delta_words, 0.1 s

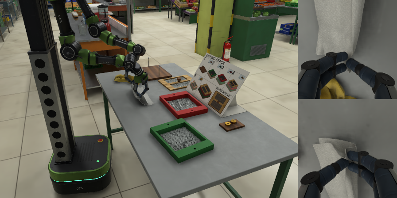R -59 673 1351, -3 100 -1, -95 -3 -32, 0, tips 0 -6 143, 12 8 145, -12 7 145. L -129 674 1563, 4 100 1, -95 4 -31, 0, tips 0 7 143, 12 -8 145, -12 -8 145. Base. Camera 746, -1 46 89, 100 1 0

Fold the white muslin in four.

R left 43 down 28 near 14 tipaway 0t500504498i500496498m500497499 L left 43 down 28 near 14 tipaway 0t500495498i500503499m500503499 B500500500
